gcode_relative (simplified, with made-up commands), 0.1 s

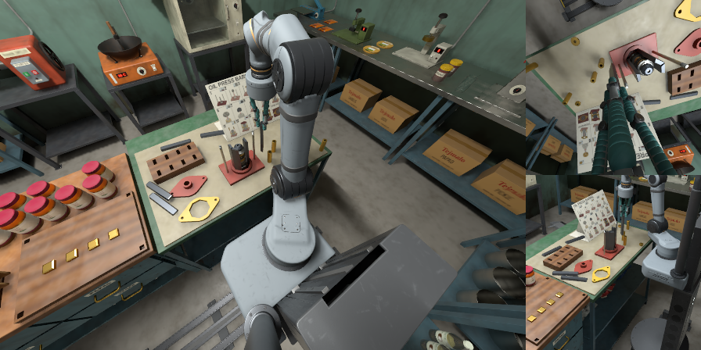R 463 -183 275, 2 -3 -100, -35 93 -3, 20. Base. Camera -3 128 746, 46 -31 -83, -56 -83 0

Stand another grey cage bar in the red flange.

G91 G1 X0.0 Y6.1 Z-12.4 A0.3 B0.0 C-1.4 S9.3
M100 (base) 0.0 0.3 0.0
